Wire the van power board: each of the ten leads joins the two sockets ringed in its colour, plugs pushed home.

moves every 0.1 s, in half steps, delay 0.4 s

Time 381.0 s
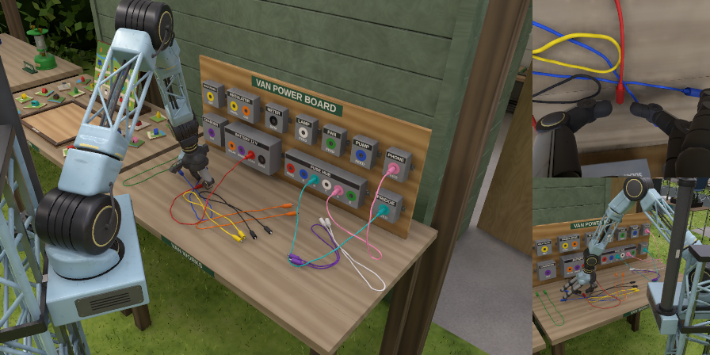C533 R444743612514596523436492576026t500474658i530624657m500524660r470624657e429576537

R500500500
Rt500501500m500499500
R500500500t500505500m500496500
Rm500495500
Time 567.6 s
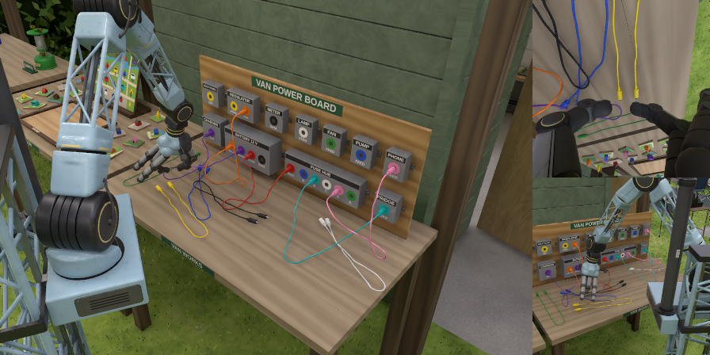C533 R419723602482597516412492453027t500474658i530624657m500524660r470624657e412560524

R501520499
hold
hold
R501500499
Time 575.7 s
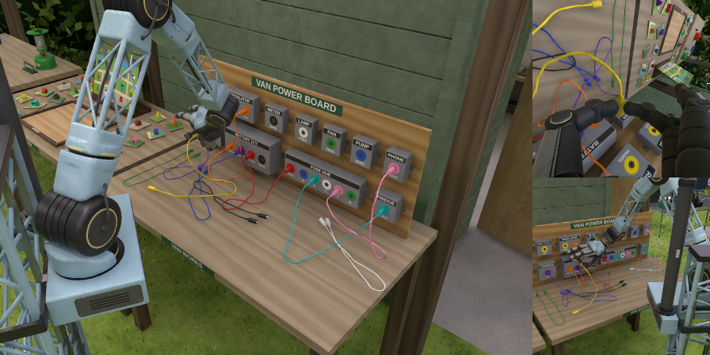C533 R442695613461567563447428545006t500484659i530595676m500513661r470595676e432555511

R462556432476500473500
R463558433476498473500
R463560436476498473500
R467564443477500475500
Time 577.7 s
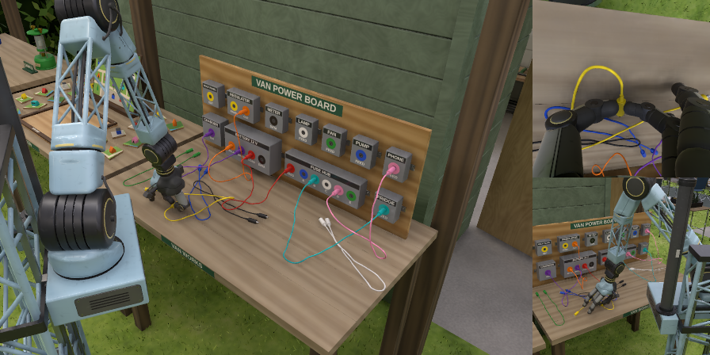C533 R424744576503597525424486564006t500484659i530592677m500514661r470592677e397567532

Rt500497500m500503500
Rt500494500i500503499m500505500r500506497
Rt500493499i500507497m500507499r500517491
Rt500493499i500520489m500507499r500517491
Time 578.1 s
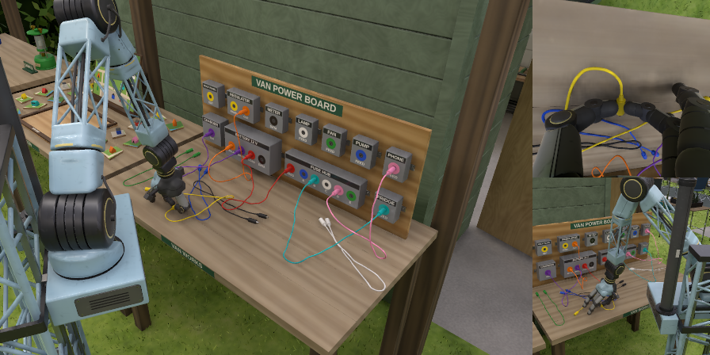C533 R423745576502597525424485563007t500483659i530593677m500514661r470591678e396568533

Ri500530480r500521487
Ri500524483r500519488
R500500500499500499500i500514490r500515489
hold
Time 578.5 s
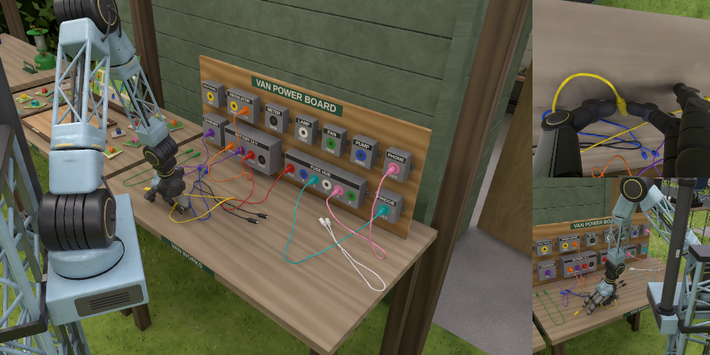C533 R424745576502597525424485564017t500478659i530595676m500519661r470596675e396568533

Rr500504496
hold
Rr500502499
Rt500501500
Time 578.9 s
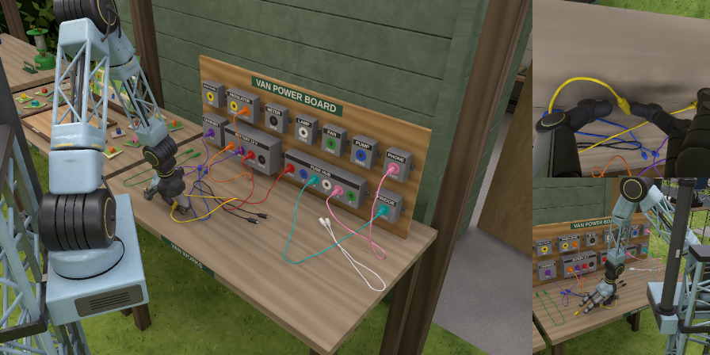C533 R424745576503597525424486564026t500474658i530623658m500524661r470620661e396568533

hold
hold
R499478499500500497500
R497458497499502496500
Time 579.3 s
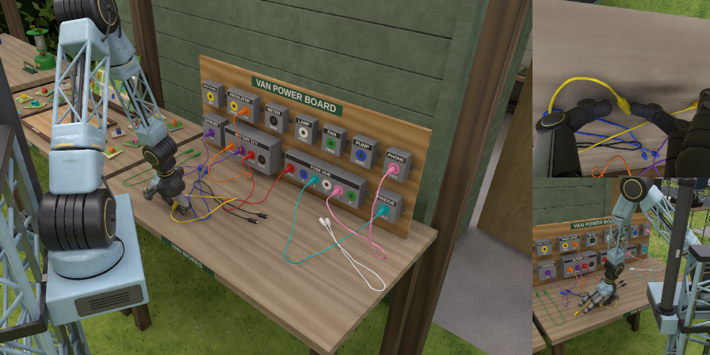C533 R424745576503597524424487564027t500474658i530624657m500524661r470624657e396568533

R496454496499504493500
R497464497499506490500
R493480498
hold
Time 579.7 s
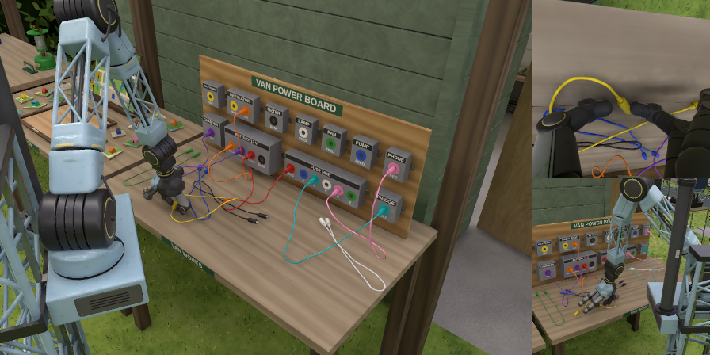C533 R424744576504597524424487564026t500474658i530624657m500524661r470624658e396567532

hold
hold
hold
hold
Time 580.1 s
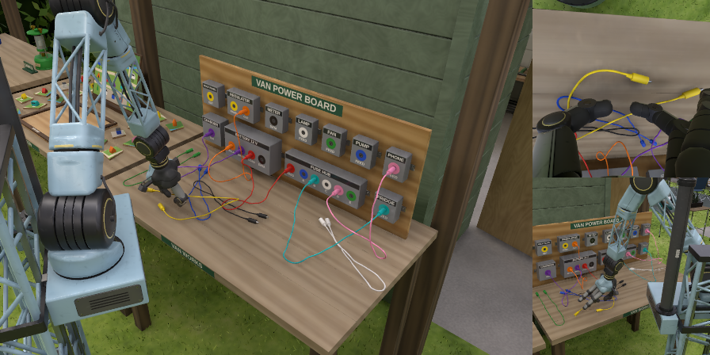C533 R422736576510597524425492566026t500474658i530624657m500524661r470624658e398560524

hold
hold
hold
hold
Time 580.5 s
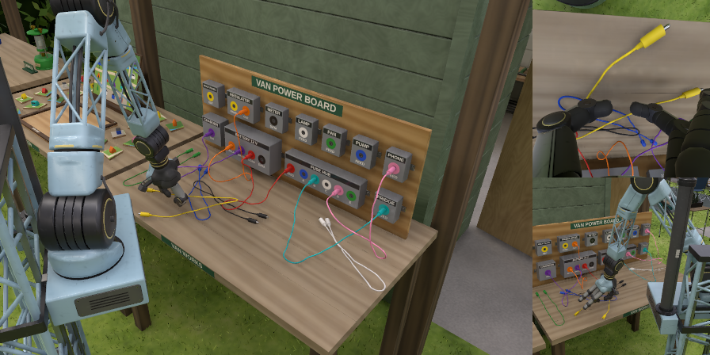C533 R423736576510597524425492566026t500474658i530624657m500524661r470624658e399560524

R499498499
R493480495
R488464490500504500500
R484462482500524500500
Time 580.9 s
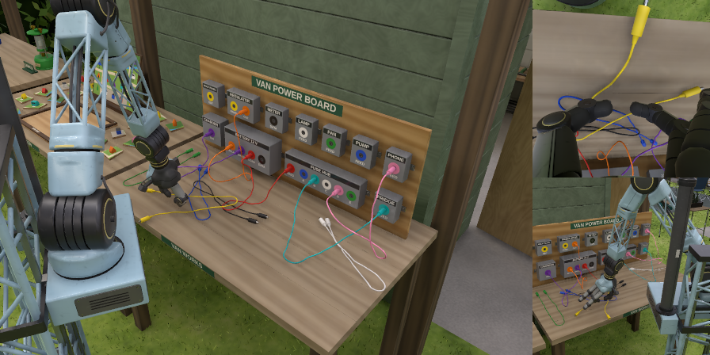C533 R423736576510597524425492566026t500474658i530624657m500524661r470624658e399560524

R478476479499546501500
R478490485499562501500e468494491
R488496490499570499500e462502502
R490498492499574499500e470506509
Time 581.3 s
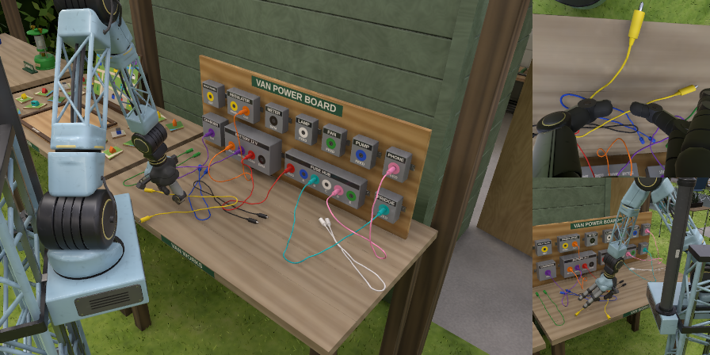C533 R422732575510597524426492567026t500474658i530624657m500524661r470624658e403556519

R493498493499576499500
R493498493500576500500
R492500494500574500500
R492500494500574500500
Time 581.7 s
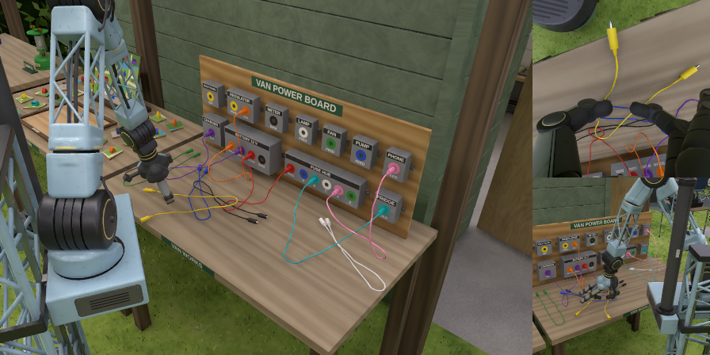C533 R418729571519597517460492591026t500474658i530624657m500524661r470624658e399554516

R493500493497574500500
R492498494499574501500
R492500494500574500500
R493500493500574500500
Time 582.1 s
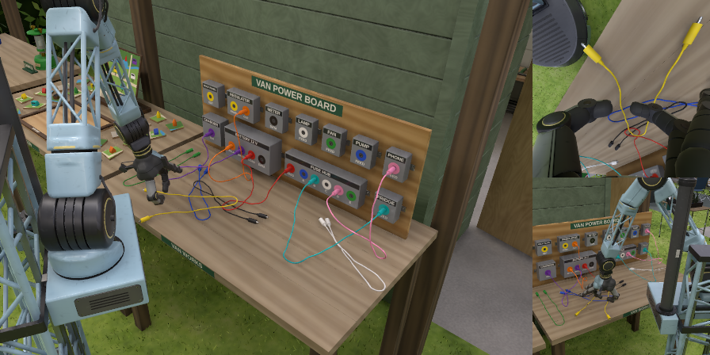C533 R417728570525597505515492599026t500474658i530624657m500524661r470624658e395556518

R492500494499574501500
R493500493499574501500
R493500493499574501500
R492502491499574501500
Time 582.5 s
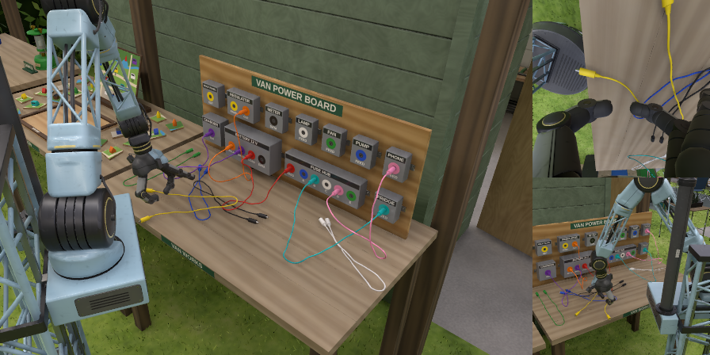C533 R415728568523597490565492576026t500474658i530624657m500524661r470624658e394558522

R493502493500574500500
R493502493500574500500
R492500491499574501500
R493500493499574501500
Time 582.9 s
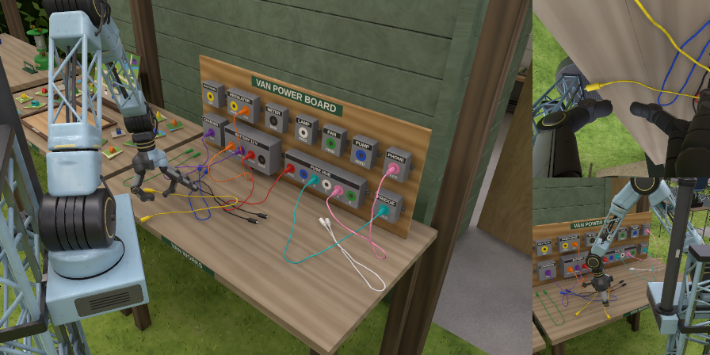C533 R413728566514597479595493530026t500474658i530624657m500524661r470624658e394560524

R495502494500574500500
R490502492500570500500
R489504491501564501500
R484514485501548501500
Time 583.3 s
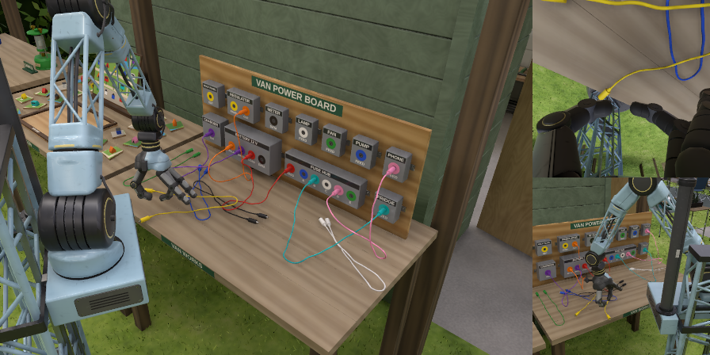C533 R411729564501597475597493475026t500474658i530624657m500524661r470624658e396561526

R478526479500530500500
R481532482500514500500
R489530491
R499520496
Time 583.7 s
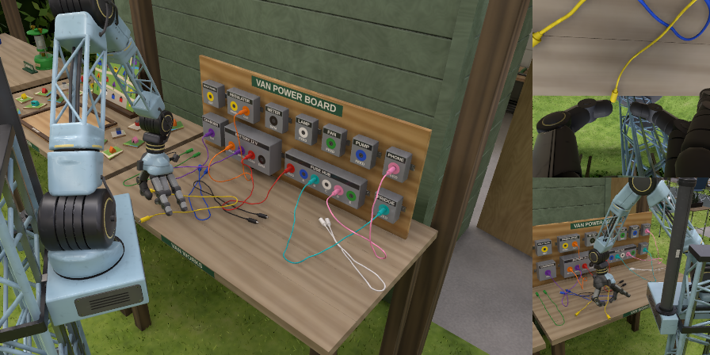C533 R409729563488597478571493430026t500474658i530624657m500524661r470624658e398561525

R499508499500500500500
hold
R500498500
hold
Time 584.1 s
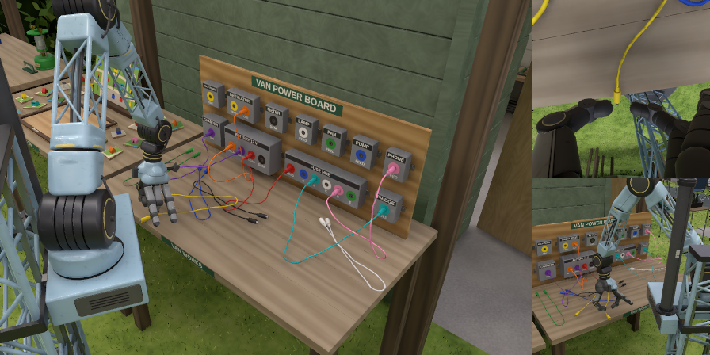C533 R405735560485597480560493420026t500474658i530624657m500524661r470624658e398563528

hold
R494510497
R489520497500498500500
R486530497
R487534498500498500500
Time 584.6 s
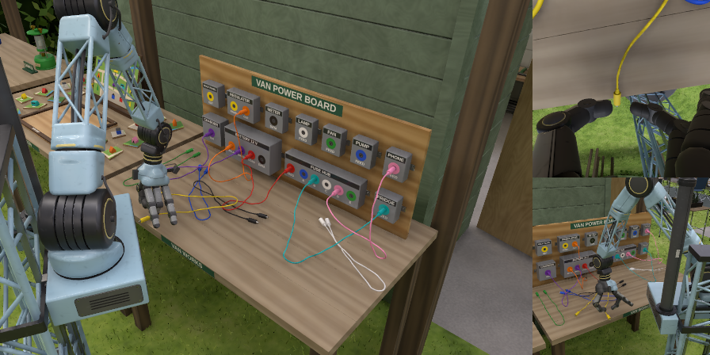C533 R405736560485597480560493420026t500474658i530624657m500524661r470624658e398564529

R492532497500498500500
R496524498
R499518499
R501512499
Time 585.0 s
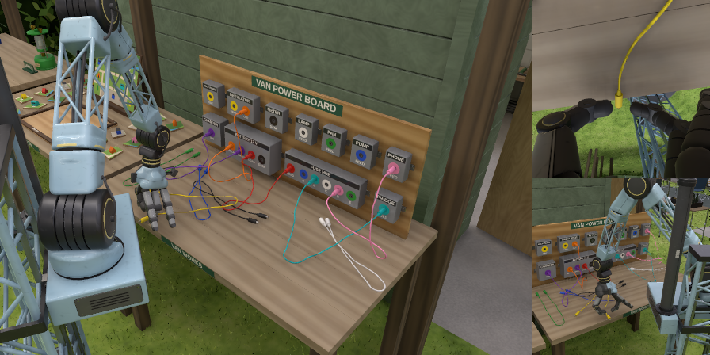C533 R403740559485597480561493421026t500474658i530624657m500524661r470624658e398566531

R501508499
Rt500499500
R501504499t500499501
Rt500502501m500496500
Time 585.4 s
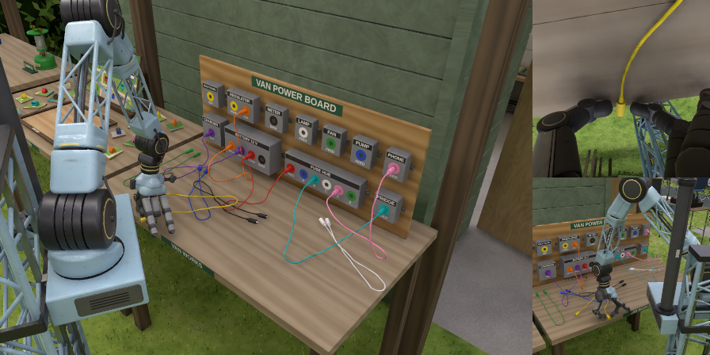C533 R402746559485597479562493421026t500474658i530624657m500524661r470624658e398570536

Rt500504501m500494499
hold
Rt500503501m500495500
Rt500503501m500495500
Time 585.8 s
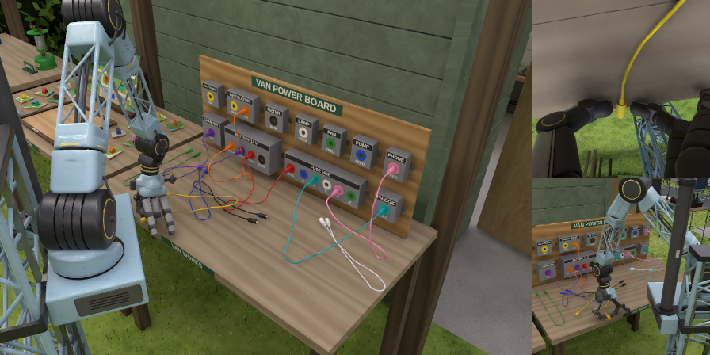C533 R402746559485597480562493422025t500475657i530624657m500524661r470624658e398570536

Rm500495500
Rt500503501m500495500
Rt500503501m500495500
Rt500499500m500498499
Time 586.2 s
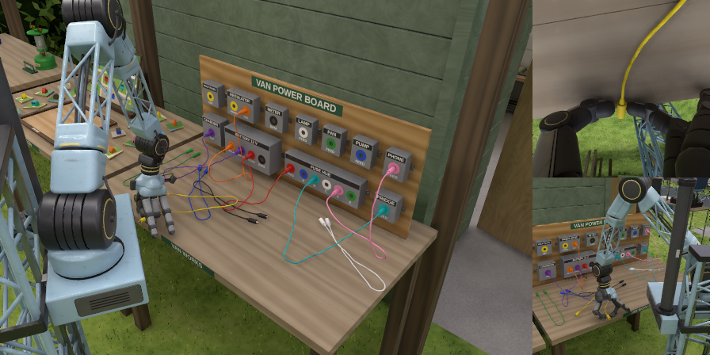C533 R402746559485597480562493421015t500478657i530624657m500517660r470624658e398570536

Rt500502498i500496504m500494496r500498502
Rt500505497i500493506m500490494r500494505
Ri500493506m500490494r500490508
Rt500507498i500492506m500490495r500491507
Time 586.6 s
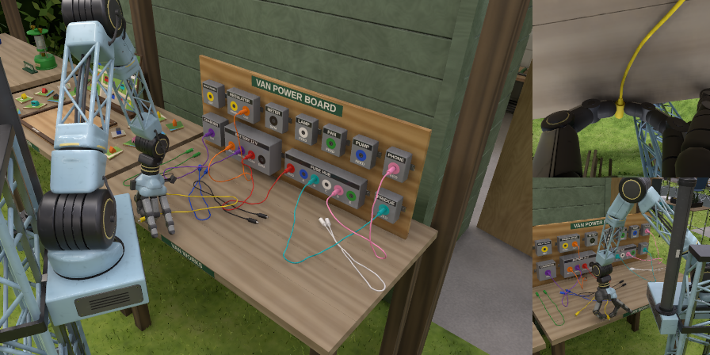C533 R402746559485597480562493421009t500481658i530624657m500514661r470624658e398570536

Ri500492506m500490495r500492506
Ri500492506r500492505
Ri500492506m500489495r500492505
Rr500492505
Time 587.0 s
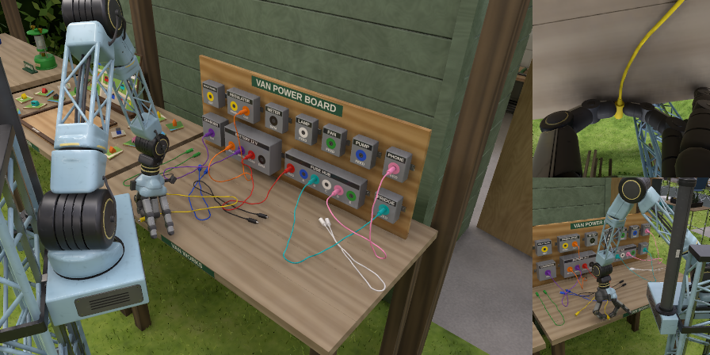C533 R402747559485597480561493421008t500481656i530619662m500512659r470617664e398570536

R500496500t500512494i500492506m500481488r500493504
R500482500t500519488m500471478
R499460499t500522486m500467474r500496502
R500436497t500521487m500468476r500495502
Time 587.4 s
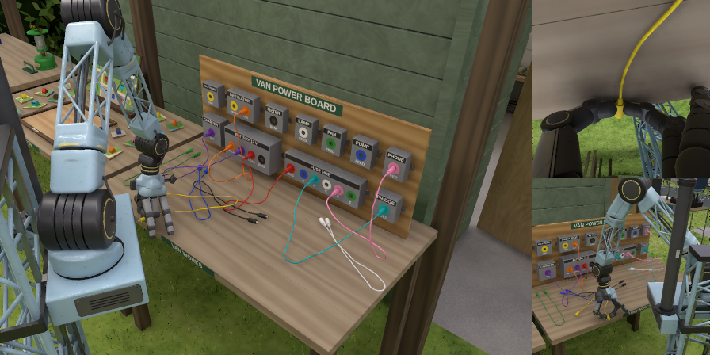C533 R402746559486597479561492421007t500481657i530616664m500512660r470608670e398570536

R503414500500492500500t500518489i500497502m500472480r500493503
R504394504494476497500t500515492i500495503m500476485r500491504
R509396516490458492500t500514492i500497502m500477485r500492503
R520414531489440485500t500516491i500499500m500474483r500496502
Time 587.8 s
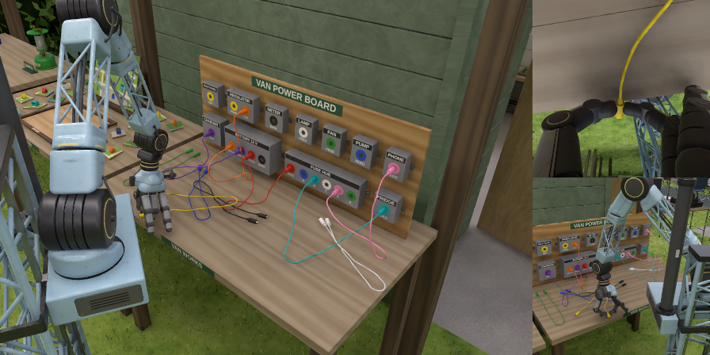C533 R402741559486597480561493421006t500482657i530609670m500512660r470601673e397567533

R531436542489430483500t500518489m500471479r500500501
R532450547490426480500t500520487i500501499m500468476r500502499
R532460547491426478500t500522485i500505497m500466473r500502499
R533468548495426477500
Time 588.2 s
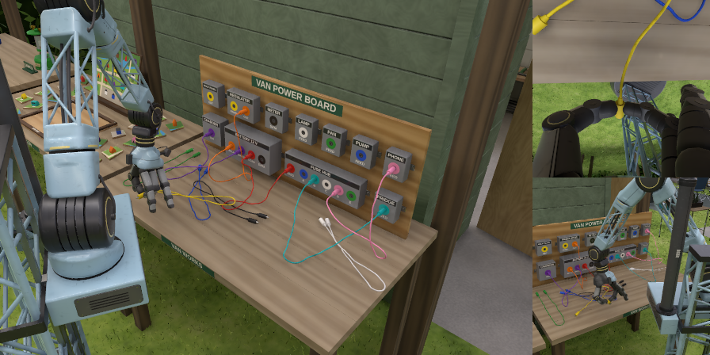C533 R404720561494596474576488437006t500482657i530605672m500512660r470592677e392556519

R535472550500426479500e481496488
R536472548502426479500e498490483
R536474548507426478500e511486479
R535476547508430479500e517482474
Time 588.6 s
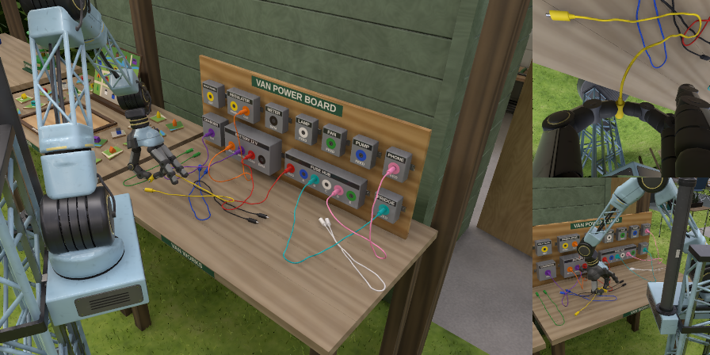C533 R411709571522594473595473484006t500482657i530603673m500512660r470593677e385555516

R533476545511434482500e517482471
R531478542511438485500e510480469
R527480538512442486500e508482471
R524482535512448489500e507484472
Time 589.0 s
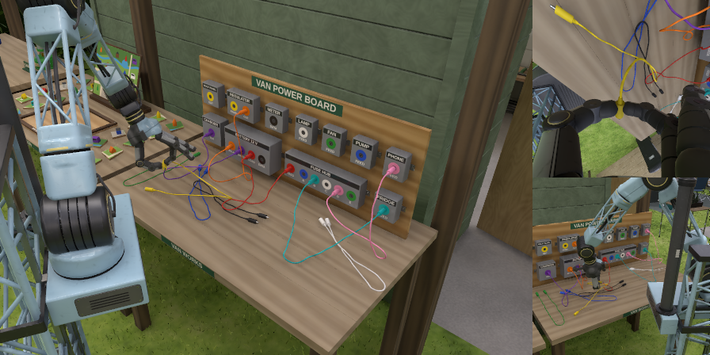C533 R419704582545589493585459533006t500483657i530608671m500512660r470594677e384553513

R521484529512456492500e510486475
R519486526510460493500e508488479
R517486525510462493500
R516488523510466496500
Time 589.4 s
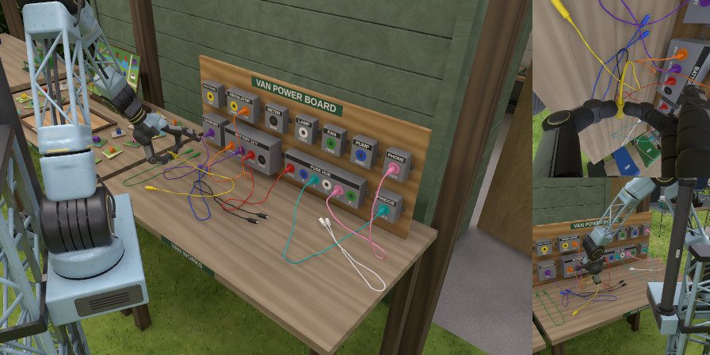C533 R426699591551583521560448561006t500483657i530608671m500512660r470594677e388549507

R513490518509470498500
R512490516509474498500
R511492515507476499500e529494493
R512490516507476499500e547492492
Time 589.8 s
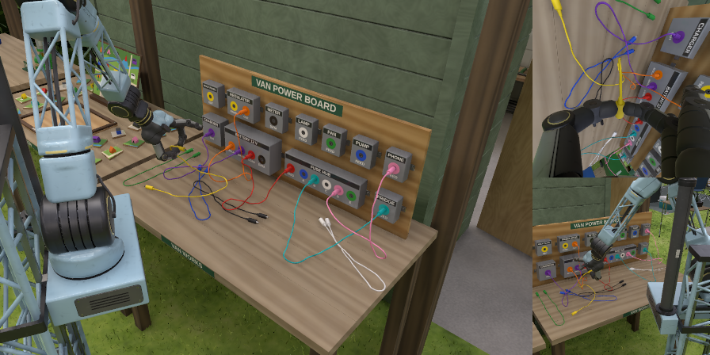C533 R430696597546579540538441572006t500483657i530608671m500512660r470594677e389547502

R515490516507476499500e553494493
R509492513507480499500
R505494509504486499500
R504494507504488499500
